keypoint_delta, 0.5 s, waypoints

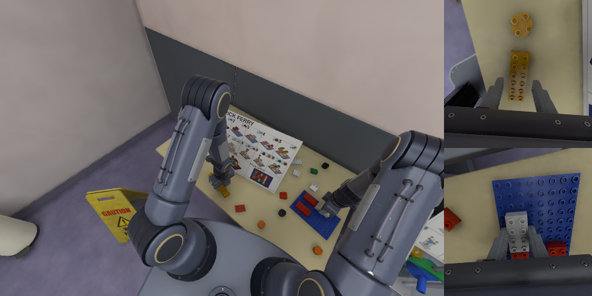R 469 796 236, 0 100 1, -74 1 -67, 31. L -2 780 345, 0 100 -1, 80 0 61, 46. Base. Camera 828, 0 81 59, 100 0 0

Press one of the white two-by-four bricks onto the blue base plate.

R500511499492500494507500507 L500500500 B500500500
